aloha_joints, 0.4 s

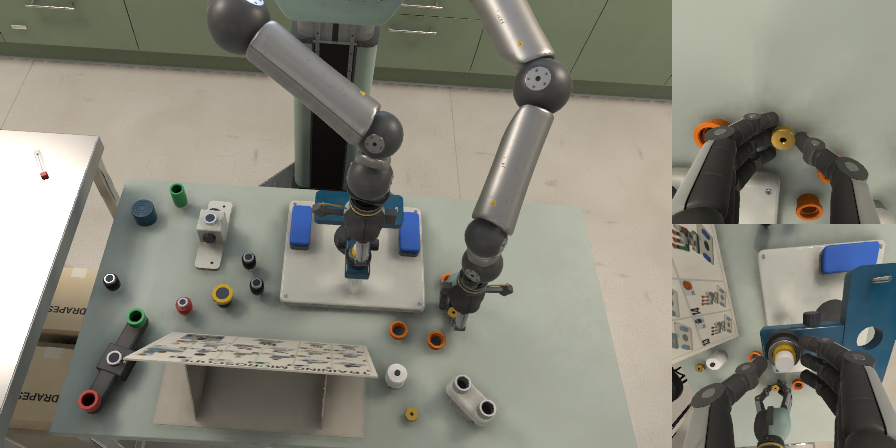R joints 100 -10 -117 62 -67 23 -16, 572 80 208, -2 1 -100, -100 0 2, 37, tips 0 -28 144, 23 26 146, 0 27 146, -23 26 146. L joints 81 28 -124 57 -52 13 -54, 615 308 18, 0 -1 -100, 100 0 0, 23, tips 0 20 144, 23 -15 146, 0 -20 147, -23 -16 146. Torso joints 784. Base. Camera 1149 10 1182, -54 2 -84, -4 100 5
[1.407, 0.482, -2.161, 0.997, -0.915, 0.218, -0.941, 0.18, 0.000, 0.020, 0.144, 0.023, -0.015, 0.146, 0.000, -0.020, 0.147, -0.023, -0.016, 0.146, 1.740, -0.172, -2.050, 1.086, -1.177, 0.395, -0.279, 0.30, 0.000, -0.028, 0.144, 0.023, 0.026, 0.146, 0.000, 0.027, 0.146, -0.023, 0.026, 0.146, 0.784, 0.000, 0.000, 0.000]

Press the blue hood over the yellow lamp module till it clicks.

[1.408, 0.483, -2.161, 0.999, -0.915, 0.217, -0.941, 0.07, 0.000, 0.017, 0.143, 0.023, -0.015, 0.146, 0.000, -0.014, 0.145, -0.023, -0.016, 0.146, 1.773, -0.154, -2.028, 1.117, -1.200, 0.406, -0.274, 0.42, 0.000, -0.038, 0.144, 0.023, 0.036, 0.146, 0.000, 0.036, 0.146, -0.023, 0.036, 0.146, 0.784, 0.000, 0.000, 0.000]
